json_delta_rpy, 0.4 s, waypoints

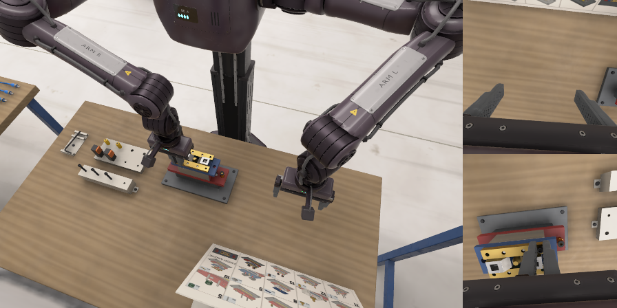R 404 -3 150, 0 -1 -100, -2 -100 1, 9. L 423 362 172, 0 0 -100, 1 -100 0, 110. Base. Camera 709 287 857, -46 -18 -87, -31 95 -3

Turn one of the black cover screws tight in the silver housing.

{"right": {"position": {"x": -0.1, "y": -0.6, "z": 0.2}, "rotation": {"roll": 0.1, "pitch": -0.2, "yaw": -5.6}, "grip": 0.00}, "left": {"position": {"x": 0.0, "y": -0.5, "z": 0.8}, "rotation": {"roll": 0.1, "pitch": -0.1, "yaw": 0.6}}, "base": {"forward": 0.1, "left": -0.2, "turn_left": 0.1}}
